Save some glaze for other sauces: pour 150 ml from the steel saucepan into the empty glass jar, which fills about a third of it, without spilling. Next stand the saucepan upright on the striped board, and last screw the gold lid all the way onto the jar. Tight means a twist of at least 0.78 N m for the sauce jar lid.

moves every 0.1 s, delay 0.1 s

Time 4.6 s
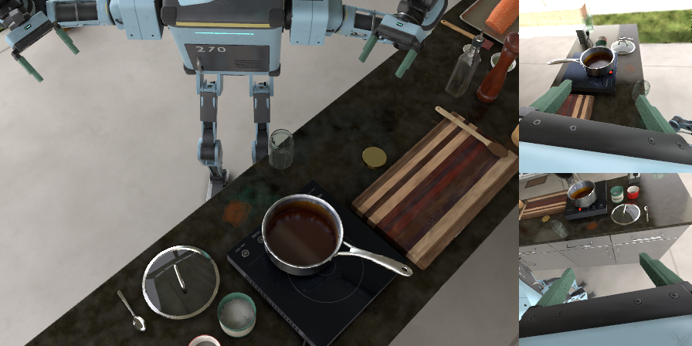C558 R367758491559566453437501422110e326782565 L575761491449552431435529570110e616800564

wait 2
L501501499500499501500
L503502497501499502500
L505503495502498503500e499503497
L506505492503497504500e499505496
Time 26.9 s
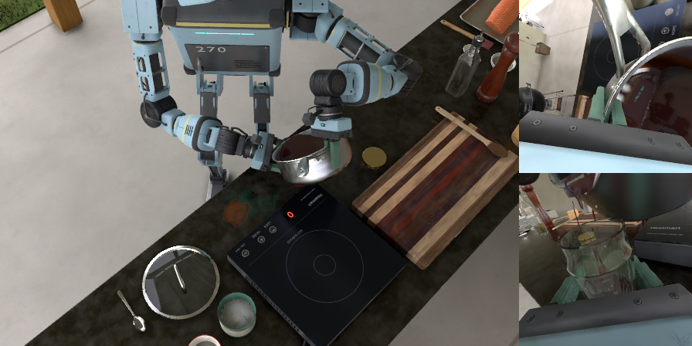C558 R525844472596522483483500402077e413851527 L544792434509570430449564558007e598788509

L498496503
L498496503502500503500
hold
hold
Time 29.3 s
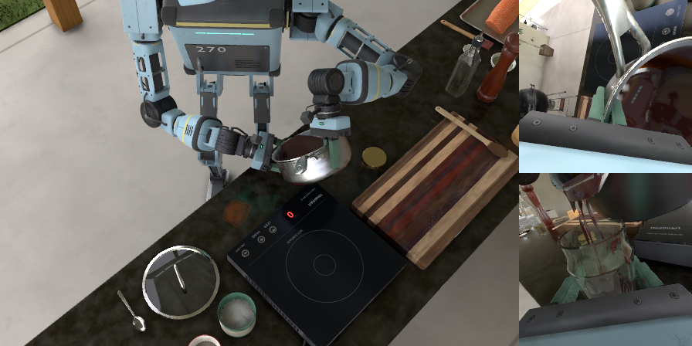C558 R525844472596522483483500402077e413851527 L544792435510569428451566556007e598788509

hold
hold
L499495503
hold
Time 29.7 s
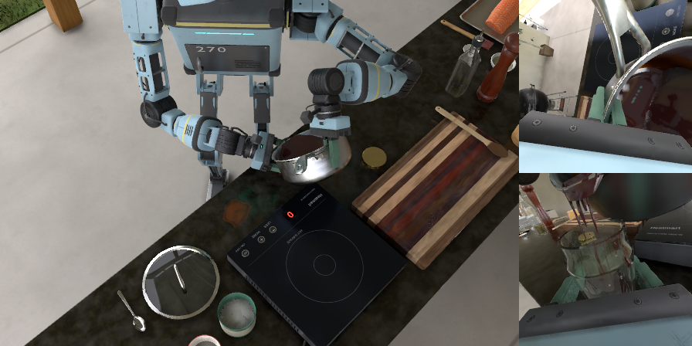C558 R525844472596522483483500402077e413851527 L543791435510569428451566556007e598788509

hold
hold
L499496503501500502500
hold
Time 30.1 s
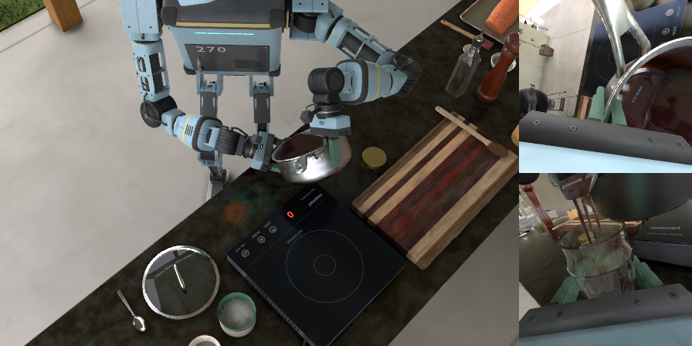C558 R525844472596522483483500402077e413851527 L543791435510569428451566556007e598788509

hold
hold
hold
hold
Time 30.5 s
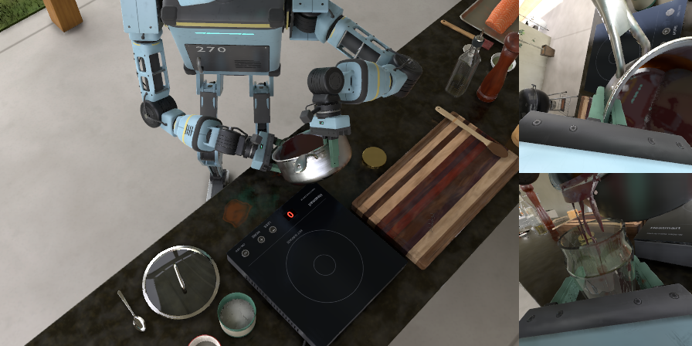C558 R525844472596522483483500402077e413851527 L544791435510568427451567556007e598788510

L498495503
hold
hold
L499496502501500502500
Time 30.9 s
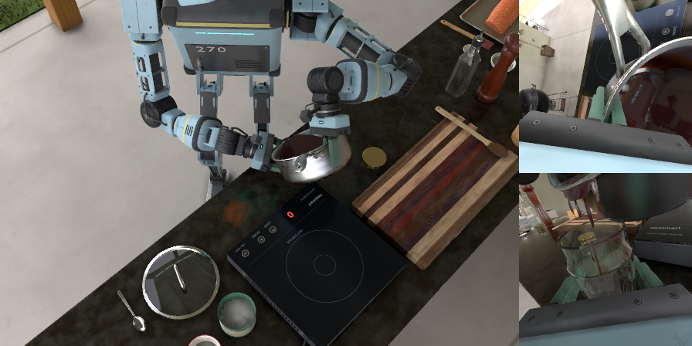C558 R525844472596522483483500402077e413851527 L543791435510568428451567556007e598788509

hold
L499496503
hold
hold
